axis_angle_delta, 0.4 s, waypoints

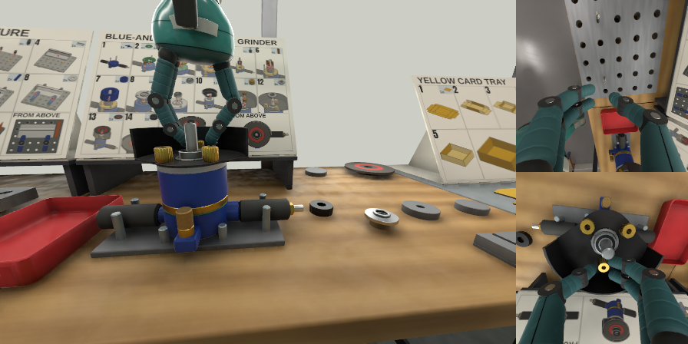R 457 43 130, 9 7 -99, -14 99 5, 17, tips 0 -17 145, 12 16 146, -12 17 147. L 372 452 195, 0 0 -100, 98 -17 0, 19, tips 0 19 145, 12 -18 146, -12 -18 147. Base. Head -6 16. Camera 190 -10 149, 96 -10 -27, -11 -99 0

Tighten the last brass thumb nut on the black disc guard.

right position: 0.0 0.0 -0.9; rotation: 0.06 -0.71 -0.70 0.1; gripper: 1.6; thumb: 0.0 0.0 0.0; index: 0.0 -0.1 0.0; middle: 0.0 0.0 0.0
left gripper: 1.9; thumb: 0.0 0.1 0.0; index: 0.0 -0.1 0.0; middle: 0.0 0.0 0.0
base: 0.0 0.0 0.0
